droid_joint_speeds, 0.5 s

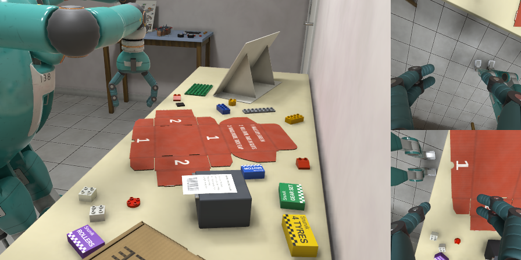R joints 89 50 -70 111 91 -89 75, 404 -89 160, -3 1 -100, 100 8 -3, 77, tips 0 -52 146, 12 42 144, -12 42 144. L joints 14 99 -4 115 97 -84 118, 346 446 178, 0 0 -100, 0 -100 0, 78, tips 0 52 145, 12 -43 144, -12 -43 144. Torso joints 472. Base. Camera 505 -1075 498, 7 91 -40, 100 -7 1

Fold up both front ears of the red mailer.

[-0.23, 0.30, -0.01, 0.00, -0.09, 0.20, 1.38, 0.61, 0.000, 0.031, -0.028, 0.000, -0.019, -0.018, 0.000, -0.019, -0.018, -0.03, 0.02, 0.03, 0.00, 0.02, 0.01, 0.00, 0.61, 0.000, -0.031, -0.026, 0.000, 0.020, -0.019, 0.000, 0.020, -0.019, -0.002, 0.000, 0.000, 0.000]
